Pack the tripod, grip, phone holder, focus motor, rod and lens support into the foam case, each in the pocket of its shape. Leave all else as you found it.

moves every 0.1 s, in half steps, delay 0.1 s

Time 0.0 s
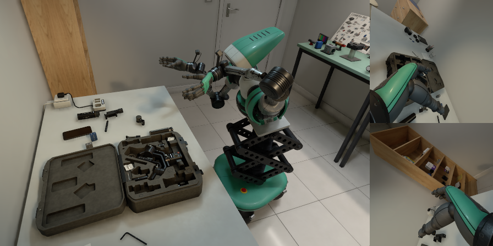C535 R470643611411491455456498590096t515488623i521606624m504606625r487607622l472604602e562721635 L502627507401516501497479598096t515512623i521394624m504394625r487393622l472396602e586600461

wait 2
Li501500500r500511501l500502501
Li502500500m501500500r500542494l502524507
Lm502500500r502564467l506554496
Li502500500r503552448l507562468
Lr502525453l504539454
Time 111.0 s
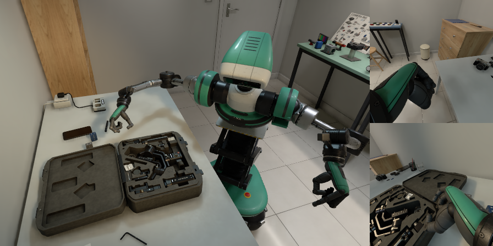C535 R425683493542567439422493438022t516521606i517573608m506544575r490540566l479539559e476668603 L602656371443579477461499592000t521456580i517452624m506456574r490459566l478461559e679661452

R433496595522532511500
R435496596524532511500
R435496596528530509500
R437502593530528507500
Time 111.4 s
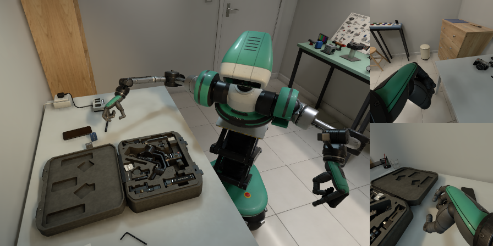C535 R410683514523578442409496458023t516521606i517573608m506544575r491540566l479539559e482668609 L602656371443579477461499592000t521456580i517452624m506456574r490459566l478461559e679661452

R442510586528528506500e503506500
R450522575522524504500e503512500
R457536563518518503500e500508500 Le502496501
R465552549514512501500e500502500
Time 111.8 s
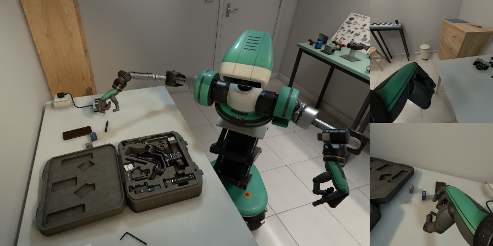C535 R398685534509588454403498477023t516521606i517573608m506544575r491540566l479539559e484669610 L602656371443579476461500592000t521456580i517452624m506456574r490459566l478461559e679661452

R471554538510510500500
R479554531507508500500
R485542523506504502500
R489528517504504501500
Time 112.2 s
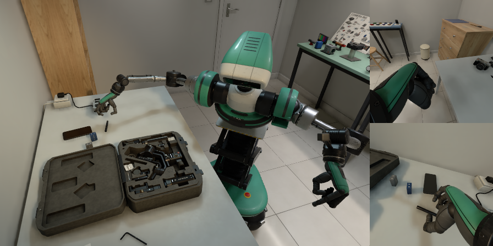C535 R391697543506592460401500485023t516521606i517573608m506544575r491540566l479539559e484670610 L602656371443579477461499592000t521456580i517452624m506456574r490459566l478461559e679661452

R493516510
R496508505
hold
hold
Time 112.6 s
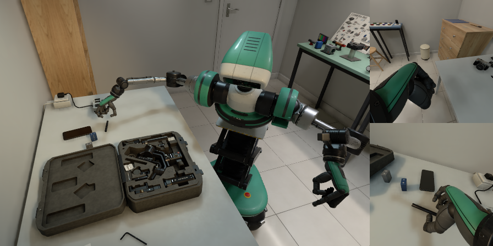C535 R389702546505592462401500487023t516521606i517573608m506544575r491540566l479539559e485670610 L602656371444579477461499592000t521456580i517452624m506456574r490459566l478461559e679661452

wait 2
R497506498
R494516495
R490532490502500501500
R490544487
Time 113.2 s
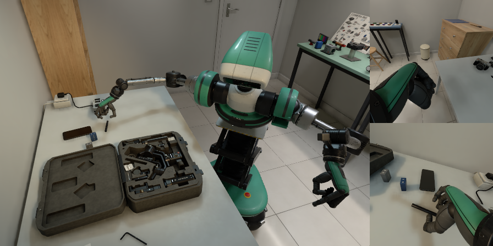C535 R388704545505593462401500487023t516521606i517573608m506544575r491540566l479539559e484670610 L602656371444579477461499592000t521456580i517452624m506456574r490459566l478461559e679661452

R492544487
R497540488500502500500t500503500i500497500e494498495
R500532490t501505500i500495500e498496499
R503524492500500500500i500495500e498498499
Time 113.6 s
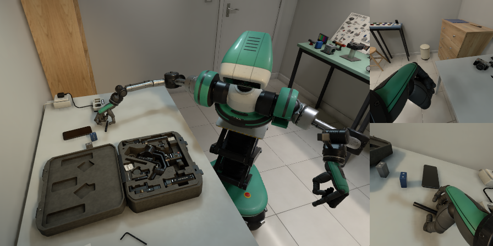C535 R387714542504593463401500487021t516522606i517572608m506544575r491540566l479539559e482670608 L602656371444579477461499592000t521456580i517452624m506456574r490459566l478461559e679661452

R502514494i500496500e498500499
R500510497t500502500e498500499
hold
Rt499499500i500498500m500500499
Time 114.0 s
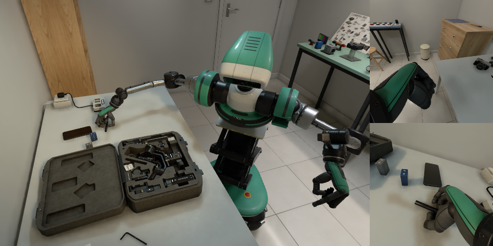C535 R387716541504593463401499487014t517526606i517567607m506544575r491540566l479539559e482670608 L602657371443579477461499592000t521456580i517452624m506456574r490459566l478461559e679661452

Rt500503499i501494498m500500497r500500498l500500498
Rt500507498i501491497r500500497
Rt501508498i502491497m500500497l501500497
R500500500t500507498i501493498m500500497r500500497
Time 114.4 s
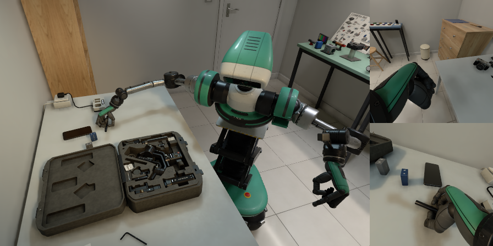C535 R387717541504593463401500487007t517530605i518561605m506544572r491540564l479539558e482670608 L602657371444579477461499592000t521456580i517452624m506456574r490459566l478461559e679661452

R500492500t501506499i501495499m500500497r500500497l501501498
R500486500i500496499m500500497l500500498
Rt500502500i500497500m500500497r499500497l500500498
Rt500501501i500498501m500500497l500500498
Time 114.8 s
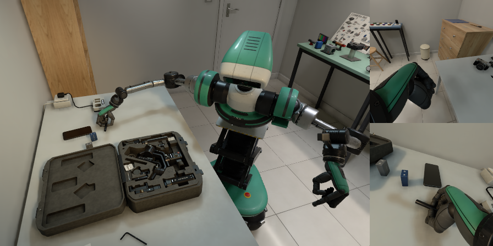C535 R387715541505593463401500487001t518535604i519557605m506544568r491540561l479540555e482670608 L602656371444579477461499592000t521456580i517452624m506456574r490459566l478461559e679661452

Rt500502500i501497500m500500497r500500497l500501498
R500498500i501496499r500501498l500501498
R500490500t500503499i501495499m500501498
R500480500l500501499
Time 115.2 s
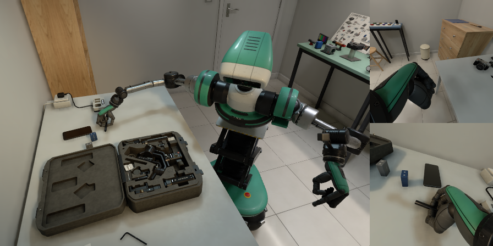C535 R387715541505593463401500487001t518535606i519557607m506544565r490540558l479540552e482670608 L602656371444579477461499592000t521456580i517452624m506456574r490459566l478461559e679661452

R500470500r500501499
R502466501t500504498i500495497
R502472501r500502499
R500480500
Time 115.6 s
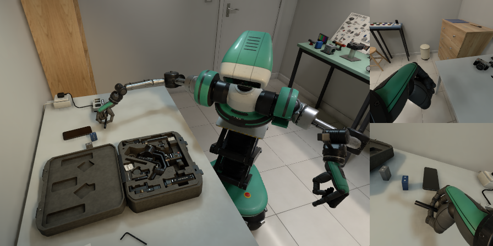C535 R387709541504593463401500487001t518534606i519556608m506545564r490541557l478541552e482670608 L602656371444579477461499592000t521456580i517452624m506456574r490459566l478461559e679661452

hold
R500496500
hold
hold
R505488494500498500500
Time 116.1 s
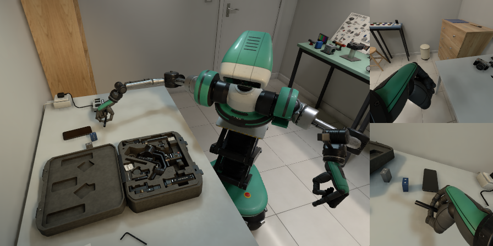C535 R387707541505593463401500487001t518534606i519556608m506545564r490543557l478541552e482670608 L602656371444579477461499592000t521456580i517452624m506456574r490459566l478461559e679661452

R511470483500494500500
R521444469500490500500
R531424456500486500500
R540418445500482500500e483482489
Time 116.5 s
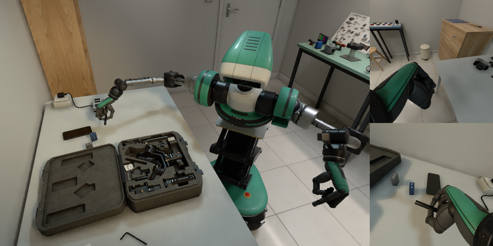C535 R391698536507593463402500482001t518534606i519556608m506545564r490543557l478541552e481669607 L602656371444579476461499592000t521456580i517452624m506456574r490459566l478461559e679661452

R545424434500478500500t500505498i501494496
R554442423500472500500t500506498i501493496m500500499
R558460414500468500500t500507497r499501499l500500499
R563480407500464500500i502492495
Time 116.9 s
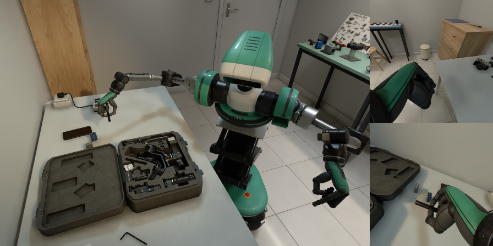C535 R401684521513593465407499464001t518534606i519556608m506545563r490543557l478541552e477666604 L602656371444579476461499592000t521456580i517452624m506456574r490459566l478461559e679661452

R568494401500460500500
R569500399500460500500t500506498i501493496m500501500e472478471
R570500398498460499500t500507497i501492495e468472463
R570500398498460499500
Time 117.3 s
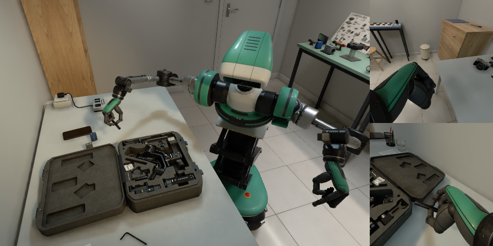C535 R416683499522593471421499439001t517534606i519556608m506545563r490543556l478541551e471663598 L602656371444579476461499592000t521456580i517452624m506456574r490459566l478461559e679661452

R569498396498460499500t501509496i502491494
R569498396498460499500i502490494
R569500399497460500500
R565506404497462500500
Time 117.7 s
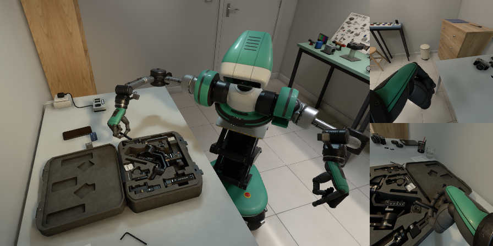C535 R432682476530593478443499418001t518535606i519556608m506545563r490543556l478541551e463656587 L602656371444579477461499592000t521456580i517452624m506456574r490459566l478461559e679660452

R561512410498466499500
R550524425498474499500
R542536439498480499500
R530540457498486499500
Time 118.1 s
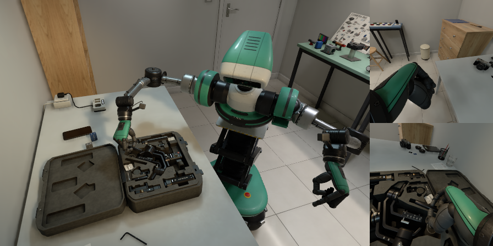C535 R444686458534593486463499407001t518535606i519556608m506545563r490543556l478541551e457649572 L602657371444579477461499592000t521456580i517452624m506456574r490459566l478461559e679660452

R519538472497492500500
R512528484499496502500t501508497i502491494
R506516492t500505498i501493496l500501500
R502506497t500504499i501494497
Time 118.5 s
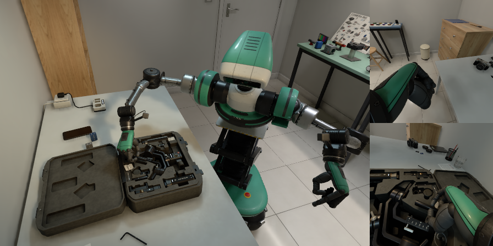C535 R448694452535593488469499405001t518535606i519556608m506545563r490543556l478541551e456648565 L602656371444579477461499592000t521456580i517452624m506456574r490459566l478461559e679660452

hold
Rl501500501
Rm500499501
hold
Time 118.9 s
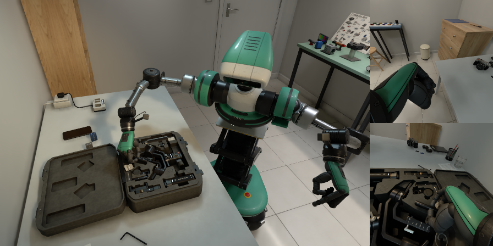C535 R448694452535593487469499405001t517534607i519556608m506545563r489543556l478542551e456648565 L602656371444579477461499592000t521456580i517452624m506456574r490459566l478461559e679660452

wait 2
R498500499
R497502498498502499500
R495504496
R495504496500502500500
R498502499499502502500
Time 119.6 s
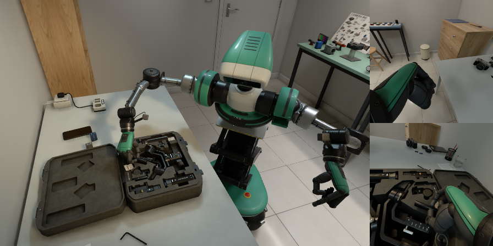C535 R448695451535593486468498405001t517534607i519556608m506544564r489544556l478542551e456648564 L602656371444579477461499592000t521456580i517452624m506456574r490459566l478461559e679660452

R500504500
R500506500
R500506500
R500504500
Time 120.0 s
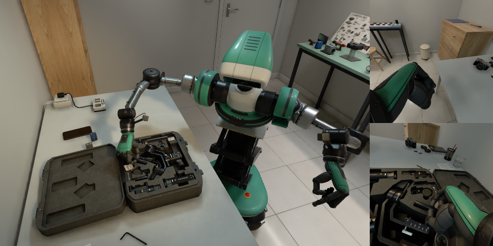C535 R447696451534593486467497406001t517534607i519556608m506544564r489544556l478542551e456648564 L602656371444579477461499592000t521456580i517452624m506456574r490459566l478461559e679660452

hold
hold
Rt500503499i501496497r500499500
Rt500501500i500499499r500499500
Rt500499500i500501500r500501500
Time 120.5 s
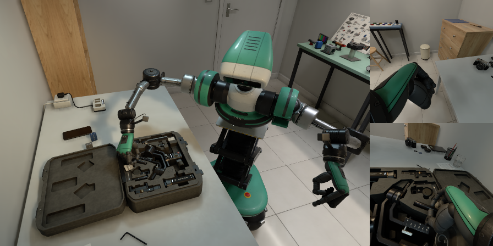C535 R447697451534593486467497406001t517534607i519556608m506544564r490543556l478542551e456648564 L602656371444579477461499592000t521456580i517452624m506456574r490459566l478461559e679660452

Rt500498500i500501500r500501500
Rt500497500i500502500
Rt500497500i500502499
Rt500494502i499507500m500500502r500499501l500499501
